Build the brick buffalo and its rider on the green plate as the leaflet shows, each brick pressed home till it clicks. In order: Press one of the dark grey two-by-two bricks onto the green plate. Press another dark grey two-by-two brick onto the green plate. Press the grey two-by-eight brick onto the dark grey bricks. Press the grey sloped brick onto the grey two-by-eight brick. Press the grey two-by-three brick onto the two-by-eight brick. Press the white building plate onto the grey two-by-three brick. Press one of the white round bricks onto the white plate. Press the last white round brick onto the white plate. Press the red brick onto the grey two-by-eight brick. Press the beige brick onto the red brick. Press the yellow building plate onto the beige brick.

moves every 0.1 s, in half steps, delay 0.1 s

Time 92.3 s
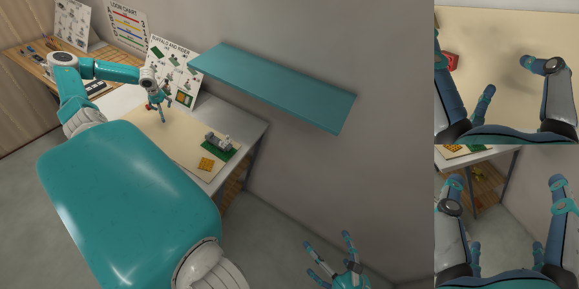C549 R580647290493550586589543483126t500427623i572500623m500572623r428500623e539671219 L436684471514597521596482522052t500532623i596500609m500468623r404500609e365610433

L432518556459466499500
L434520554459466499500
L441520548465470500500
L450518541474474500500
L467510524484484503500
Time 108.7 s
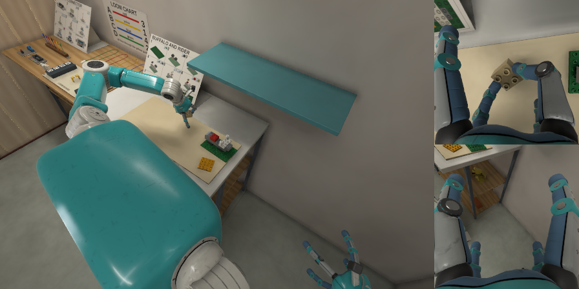C549 R580647290493550586589543483126t500427623i572500623m500572623r428500623e539671219 L475678455526590535596475493025t500519622i578500621m500481623r424500621e387622444

L574488431491542522500
L576490431490542524500
L576492431492542524500
L576496431494544523500
L574500431495544521500
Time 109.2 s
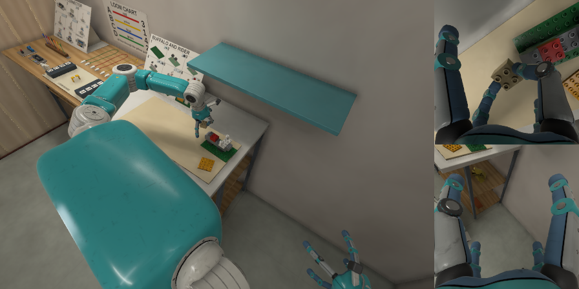C549 R580647290493550586589543482126t500427623i572500623m500572623r428500623e539671219 L495676436517597519589493456025t500519622i578500621m500481623r424500621e414625446

L558504446498534514500
L535508468501520508500
L514508486500510502500
hold
L500500498
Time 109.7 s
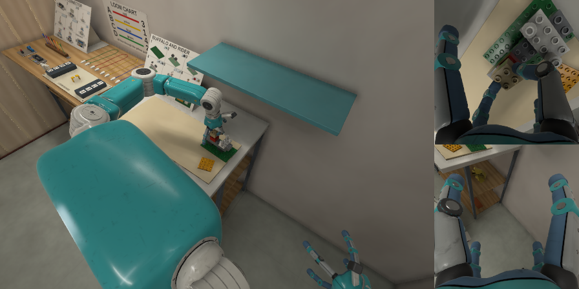C549 R580647290493550586589543483126t500427623i572500623m500572623r428500623e539671219 L506678426511598514577501436025t500519622i578500621m500481623r424500621e432627443

hold
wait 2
L500500500500500502500
L502502500499500504500
L502504500
L500506500
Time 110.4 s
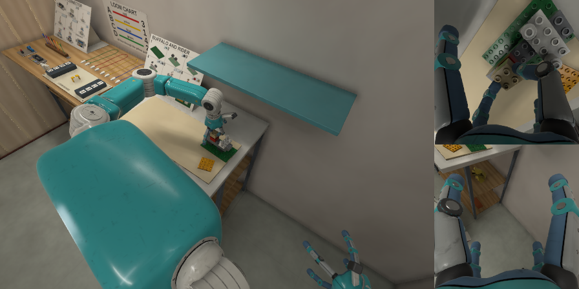C549 R580647290493550586589543483126t500427623i572500623m500572623r428500623e539671219 L507679426509599514577502437025t500519622i578500621m500481623r424500621e433627443

L500510498
L500512498
L498518500
L498520500
L500516500
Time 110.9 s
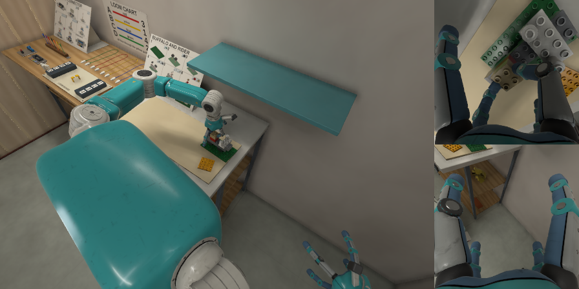C549 R580647290493550586589543483126t500427623i572500623m500572623r428500623e539671219 L507681426510599514577501437025t500519622i578500621m500481622r424500621e433628443

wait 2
L498506500t500480489i499500500m500530481
L498498500500500500500t500493497m500512495
L500498500t500501500i501500500m500499500
L500494500t500502500i501500500m500498500
L500472500t500503500m500497500
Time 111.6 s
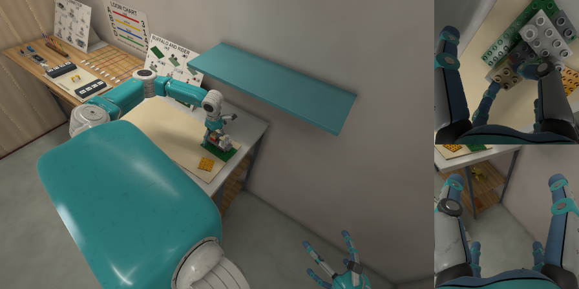C549 R580647290493550586589543483126t500427623i572500623m500572623r428500623e539671219 L507681426510598514577502437027t500520622i578500621m500479623r424500621e433628443

L500442498t500503500m500497500
L497406492500498498500i504500498m500496500r495500498
L493382485499496496500t500503500i509500494r488500493
L491378473500490490500t500503501i509500494r486500492
L487390460500486486500i508500494r486500491
